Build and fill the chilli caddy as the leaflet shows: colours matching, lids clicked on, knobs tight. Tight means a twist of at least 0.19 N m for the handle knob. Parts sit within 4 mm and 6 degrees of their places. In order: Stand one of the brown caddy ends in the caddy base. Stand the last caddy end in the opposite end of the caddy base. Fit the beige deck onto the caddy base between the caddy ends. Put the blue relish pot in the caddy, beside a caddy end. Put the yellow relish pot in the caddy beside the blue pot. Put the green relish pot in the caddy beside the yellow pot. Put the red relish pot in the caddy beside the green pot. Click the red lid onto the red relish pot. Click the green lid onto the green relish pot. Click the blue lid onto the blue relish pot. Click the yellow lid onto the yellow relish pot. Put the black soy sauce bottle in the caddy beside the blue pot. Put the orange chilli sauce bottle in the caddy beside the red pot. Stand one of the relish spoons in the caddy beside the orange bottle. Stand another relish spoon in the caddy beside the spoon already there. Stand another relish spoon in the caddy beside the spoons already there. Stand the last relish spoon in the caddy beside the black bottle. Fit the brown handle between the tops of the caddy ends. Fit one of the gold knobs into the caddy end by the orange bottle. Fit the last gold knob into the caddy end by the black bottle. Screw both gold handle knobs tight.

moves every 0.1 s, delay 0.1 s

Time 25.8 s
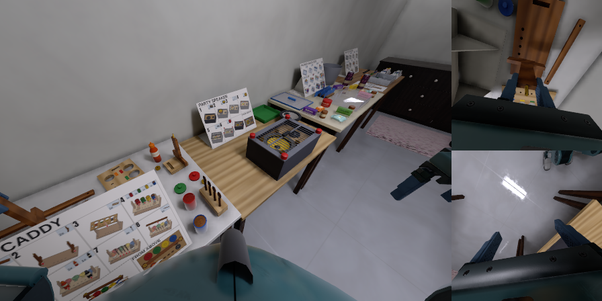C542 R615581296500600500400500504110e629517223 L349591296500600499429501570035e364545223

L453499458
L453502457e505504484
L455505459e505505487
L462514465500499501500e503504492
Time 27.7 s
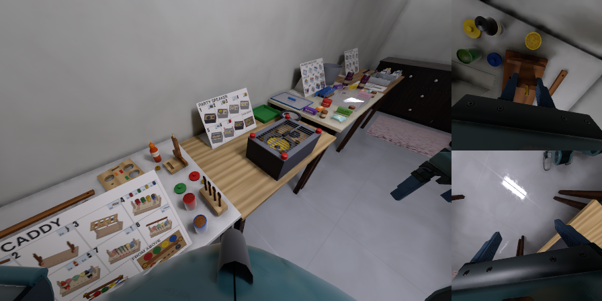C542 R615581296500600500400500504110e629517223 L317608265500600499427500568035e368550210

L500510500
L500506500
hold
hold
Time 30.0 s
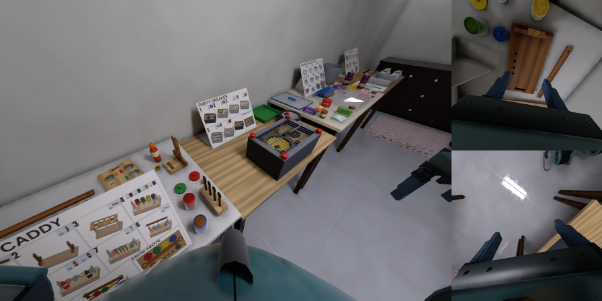C542 R615581296500600500400500504110e629517223 L337595286503600503428500569066e366547216

L545501547503501497500
L545502547503501497500
L545501546503501497500
L544501546503501497500
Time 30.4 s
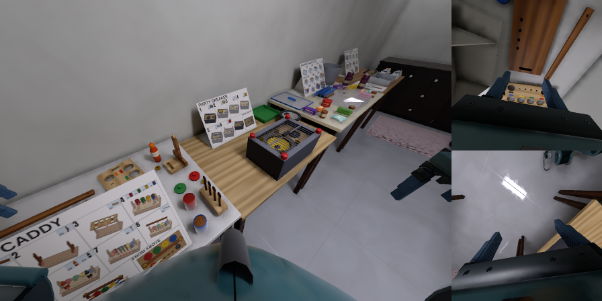C542 R615581296500600500400500504110e629517223 L356596305507600507429500570066e363543227

L544501546503500496500
L545501547503501497500
L545500547503501497500
L545500547503501497500
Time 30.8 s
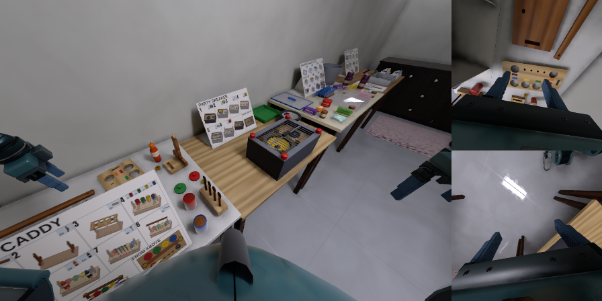C542 R615581296500600500400500504110e629517223 L376596325512599510430501571066e363538244

L544500546503501497500e509486545
L544501546503501497500e512486545
L544500547504500497500e516487547
L544500547503500498500e520490547
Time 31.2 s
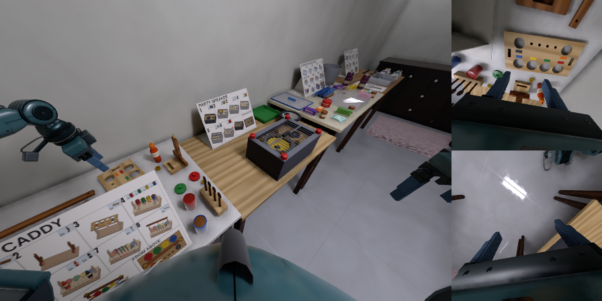C542 R615582296500600500400500504110e629517223 L395597344516598514430501572066e368533264

L544499547503501498500e524492547
L544501547504501497500e527494545
L544501547504501497500e530499543
L544500547504501498500e534501542
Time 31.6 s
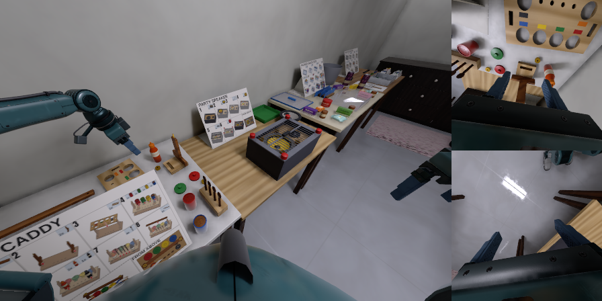C542 R615581296500600500400500504110e629517223 L414597364520596518431501573066e380530284

L544500546503501498500e538504540
L543500546503501497500e542506538
L541501544503501497500
L533500535503500498500
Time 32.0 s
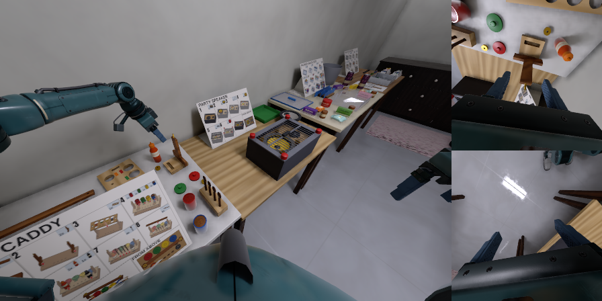C542 R615581296500600500400500504110e629517223 L430597381524595520432501573066e393532297

L523500525503500499500
L511499513
hold
hold
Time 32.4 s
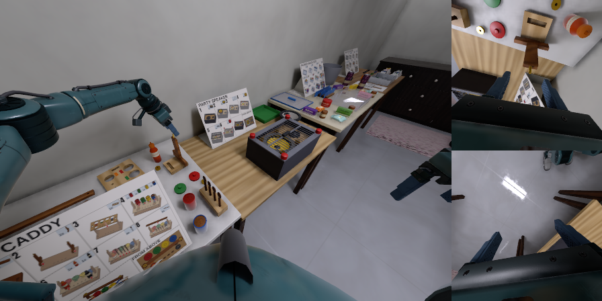C542 R615582296500600500400500504110e629517223 L439598389525594523432500574066e406535305

L499500500
hold
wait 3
L499500501
hold
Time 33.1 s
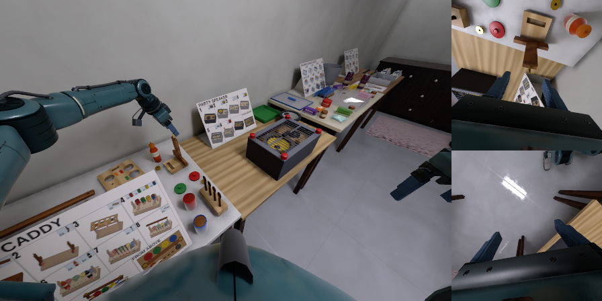C542 R615581296500600500400500504110e629517223 L439598390525594523432500574066e406535305

hold
hold
L499510500
L498520501
L498526501
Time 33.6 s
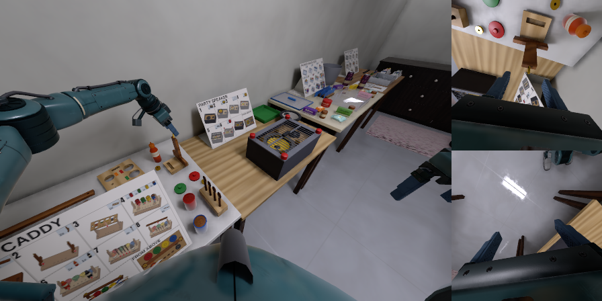C542 R615581296500600500400500504110e629517223 L438600390525594523432500574066e406537306

L499526501
L499523500
L500518500500501500500
L500510500
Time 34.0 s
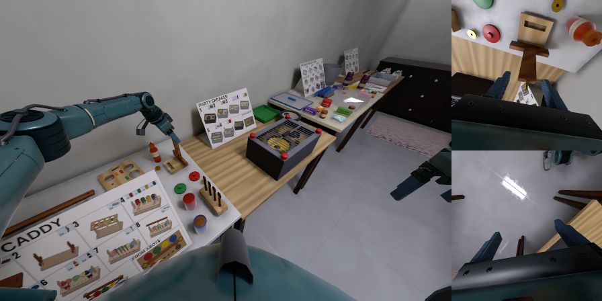C542 R615581296500600500400500504110e629517223 L438611390525594523432500574066e408543306

hold
hold
L500500500500500500460
L500500500500500500460
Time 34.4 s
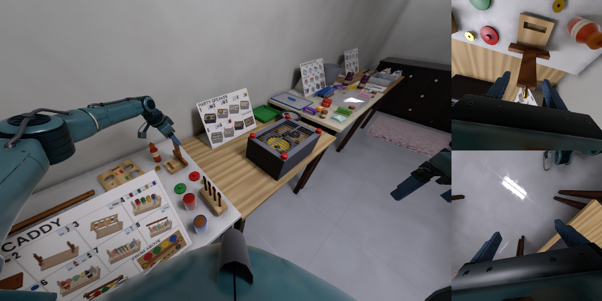C542 R615581296500600500400500504110e629517223 L438612390525594522433500574066e408543306

L500500500500500500460
L500500500500500500460
L499500500500500500460
L500500500500500500464
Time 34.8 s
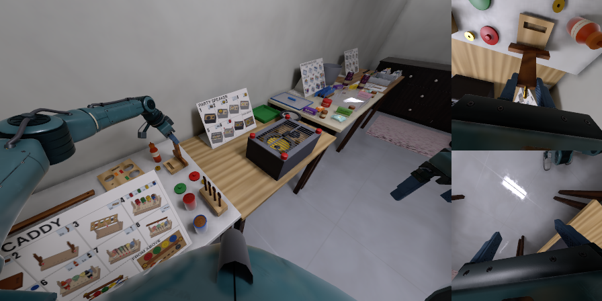C542 R615581296500600500400500504110e629517223 L438612390525594522433500574035e408543306

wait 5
L501500500
hold
hold
hold
L500487500e498490500
L499473500500499500500e495481499
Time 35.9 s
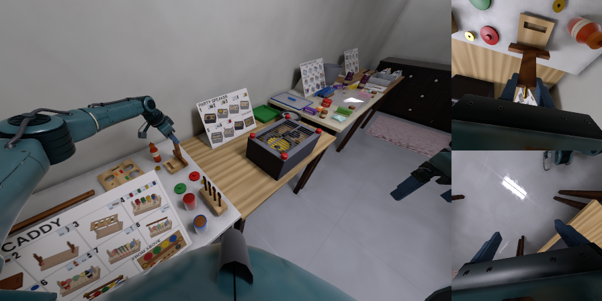C542 R615581296500600500400500504110e629517223 L438612390525594522433500574035e408543306

L497460498499497499500
L494456494497493499500
L485463485493483499500
L477475476489473498500
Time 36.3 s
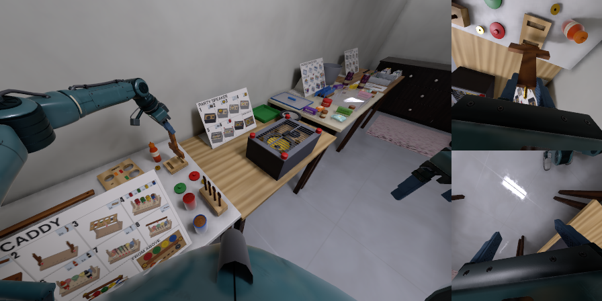C542 R615581296500600500400500504110e629517223 L435594387523595521424504565035e403532303

L471487471487466498500e476482483
L469494469487463499500e477483482
L469497468487463500500
L469498468488463500500
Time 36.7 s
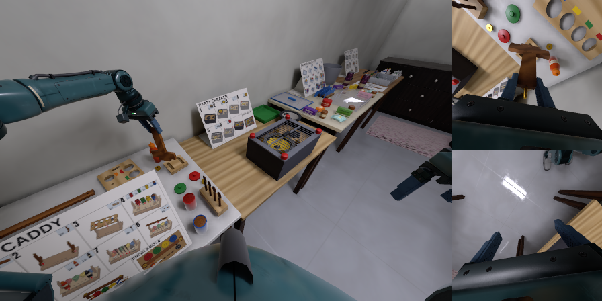C542 R615581296500600500400500504110e629517223 L422590374515598513402513517035e393525296

L469498469489462501500
L468499469489462502500
L469498469490462503500e484492481
L469498468491461504500e484492480
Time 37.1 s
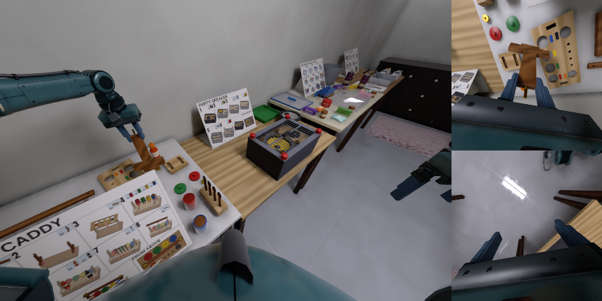C542 R615581296500600500400500504110e629517223 L409589361507600504408508461035e384523288

L470498468492461505500e483498479
L469498469493462505500e483504480
L469499469494462506500e484502478
L469498469495462507500e484505477
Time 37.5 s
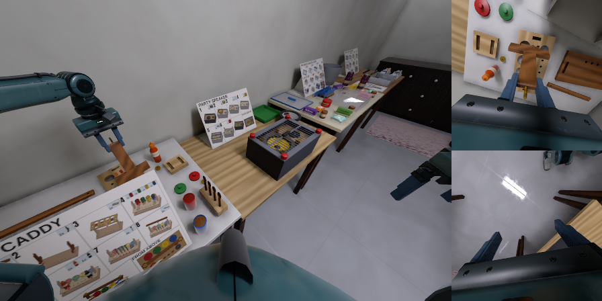C542 R615581296500600500400500504110e629517223 L396588348499600496443496418035e377523278

L470498468495462508500e485508478
L469498468496461509500
L469498469497462510500
L469498469498462511500
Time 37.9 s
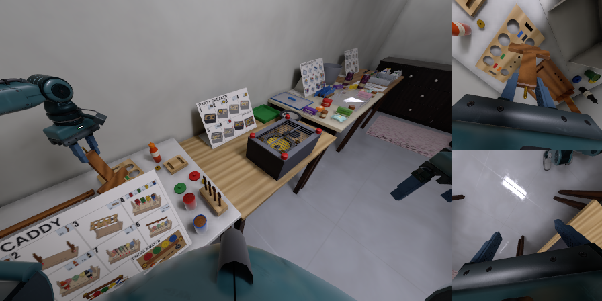C542 R615581296500600500400500504110e629517223 L384588336491599489490488401035e372525271

L469498469499462511500
L469499469499463512500
L470503469500464513500
L472509471501466513500
